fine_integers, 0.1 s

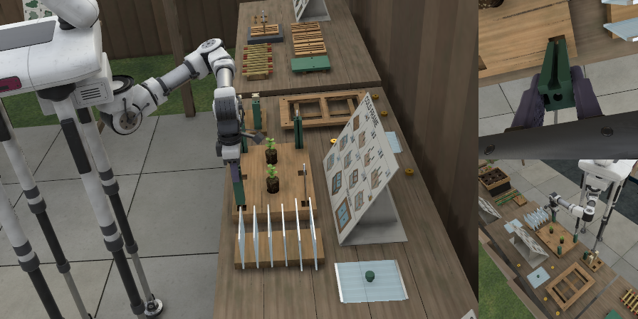R 538 -253 170, 1 -1 -100, -27 -96 0, 28. Base. Camera 363 -1466 1058, 13 82 -56, 97 -23 -11
53848,-25314,17007,31085,-4223,114,2768,0,0,0

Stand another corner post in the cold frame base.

53749,-25315,16557,31101,-4157,100,7,-9,13,1
